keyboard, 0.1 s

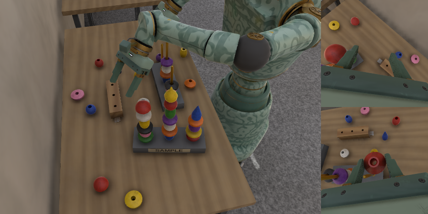R -34 624 878, -59 77 -25, -37 1 93, 49. L -124 585 553, -47 77 -43, -67 1 74, 74. Base. Camera 826, 0 78 62, 100 0 0

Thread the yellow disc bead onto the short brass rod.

R> d9 r1 s6 x2 L> a5 r3 s22
